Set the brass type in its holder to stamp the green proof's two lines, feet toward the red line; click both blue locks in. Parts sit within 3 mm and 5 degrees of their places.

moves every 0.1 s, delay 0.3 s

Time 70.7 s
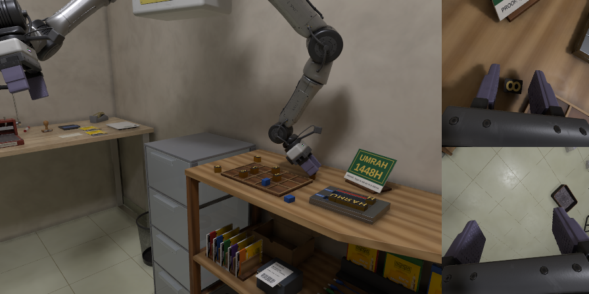C515 R389518434529594480514476404094e353483521 L582594512564570468455500411042e578487502

hold
L500500500500500500460
L499500500500500500460
L500500500500500500460
L500500500
hold
L500500500500500500464
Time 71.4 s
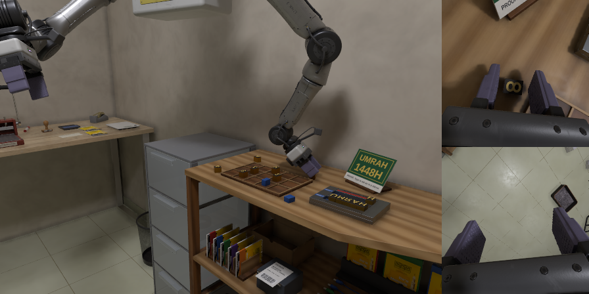C515 R389518434529594480514476404094e353483521 L583595512564570468455500411042e577488502

hold
hold
hold
hold
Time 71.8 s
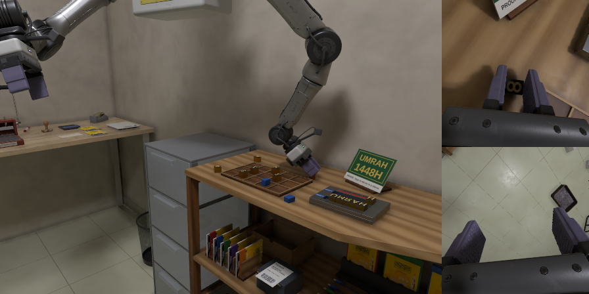C515 R389518434529594480514476404094e353483521 L583595512564570468455500410025e577488502

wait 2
L500493500
L500484499
L504474492500502500500
L506469482500504500500
L509475471500506500500
L511487463500507500500
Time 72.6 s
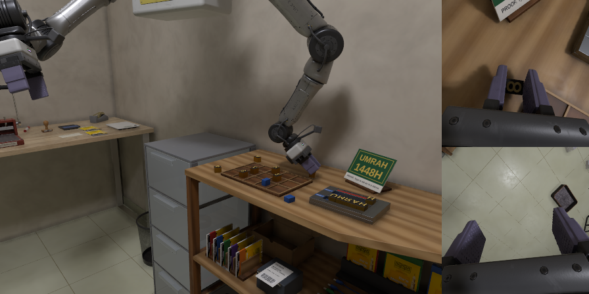C515 R389518434529594480514476404094e353483521 L582593512564570468456500410025e579486501

L513496456500507500500e505489471
L515499451499507500500
L515500448499507500500
L515500449500507500500
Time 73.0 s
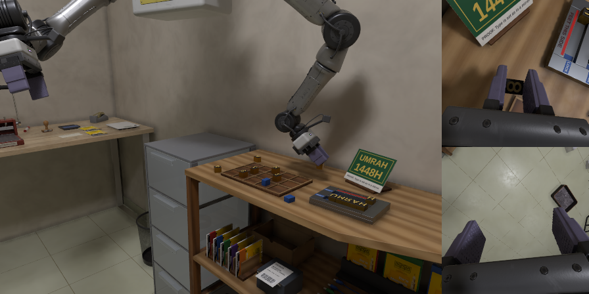C515 R389518434529594480514475404094e353483521 L586582500561570463448500414025e586477492

L515499449500508500500
L515500450500508500500
L514502456500507500500
L511504462500507500500
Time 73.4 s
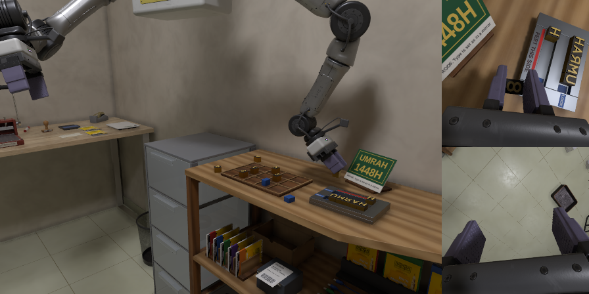C515 R389518434529594480514476404094e353483521 L592582479557570457440500420025e588473480

L508507471500506500500
L506509480500504500500
L503506490500502500500
hold
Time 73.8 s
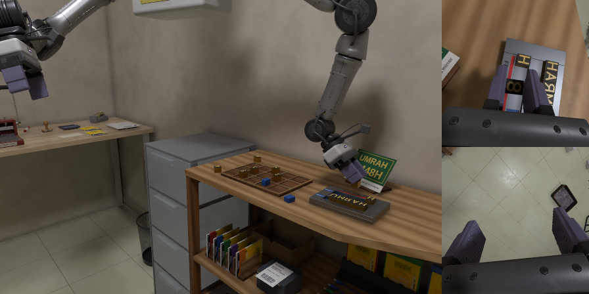C515 R389518434529594480514476404094e353483521 L598583459552570450431500428025e587470473

hold
L500500501
hold
hold
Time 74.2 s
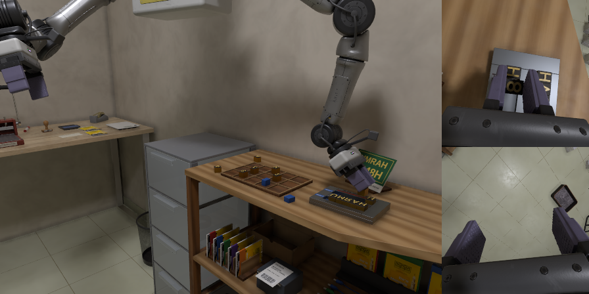C515 R389518434529594480514476404094e353483521 L600585453550570448428500430025e586472472

L500507500
L500514500
L499515501
L500511500
L502508499
L502505498
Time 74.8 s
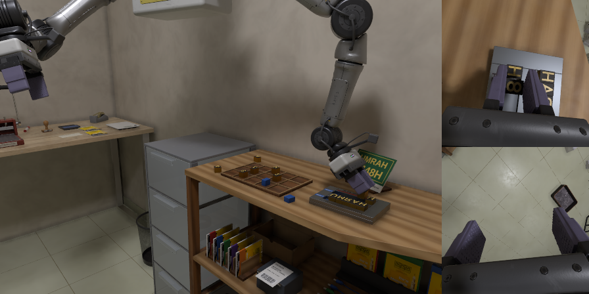C515 R389518434529594480514476404094e353483521 L600588453550570448428500430025e584475474

L502502498
hold
hold
hold
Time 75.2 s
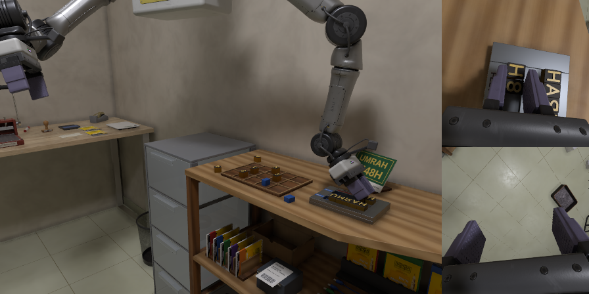C515 R389518434529594480514476404094e353483521 L600592453550570448428500430025e582478475

L500502500500500500517
hold
hold
hold
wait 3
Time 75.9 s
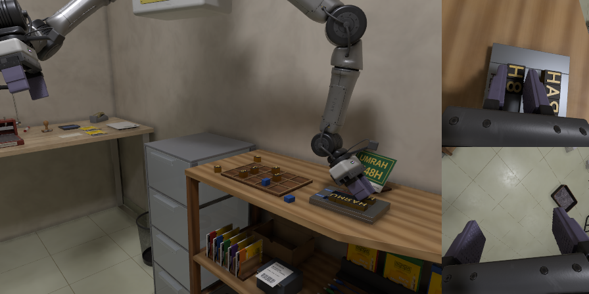C515 R389518434529594480514476404094e353483521 L601592453550570448428500430025e582478475

hold
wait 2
L500492500
L499483501
L497479507500496500500
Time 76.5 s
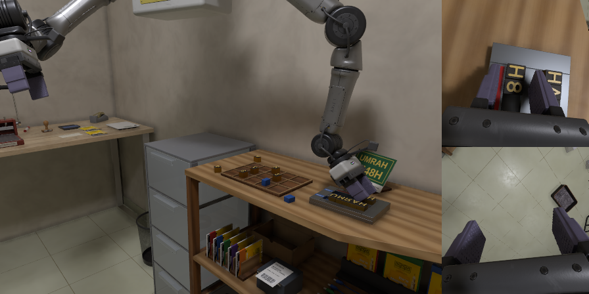C515 R389518434529594480514476404094e353483521 L601593453550570448428500430042e582479475

L493482517500491500500
L486488528500487500500
L481494536500484500500
L477498544500483500500
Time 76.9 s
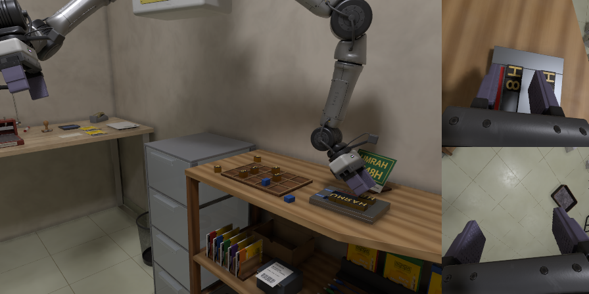C515 R389518434529594480514475404094e353483521 L600587454551570450430500429042e585473473

L475500549500483500500
L473501551500483500500e495514518
L473501550500484500500
L473500549500484500500
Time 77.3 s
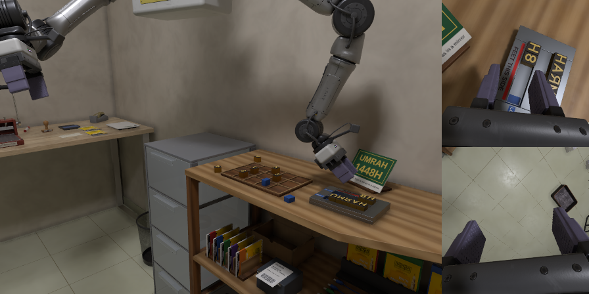C515 R389518434529594480514476404094e353483521 L592583469561570462447500415042e587473477

L474500551500483500500
L473500551500483500500
L472501551500484500500
L472501550500484500500
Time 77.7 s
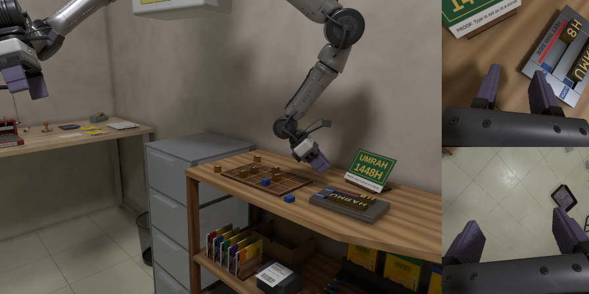C515 R389518434529594480514476404094e353483521 L581583491568570478470500405042e585479486

L473500551501483500500
L473500550501483500500
L473500551500483500500
L472500551500484500500
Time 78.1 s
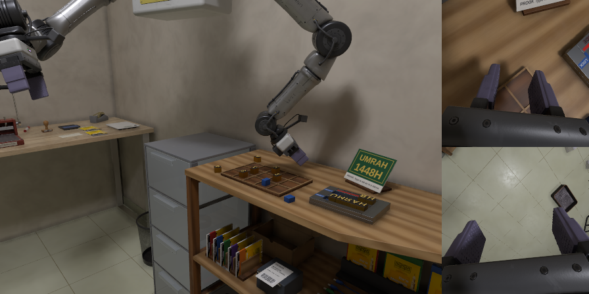C515 R389518434529594480514476404094e353483521 L569583513571570496495500400042e581484498

L472500551500484500500
L471500550500483500500
L472501550500483500500
L475503544500484500500
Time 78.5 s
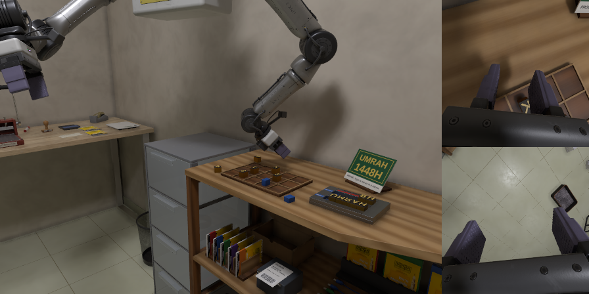C515 R389518434529594481514476404094e353483521 L557583535570570514520500402042e575489513

L479506537500484500500
L484510529500486501500
L488513521500489501500
L494509510
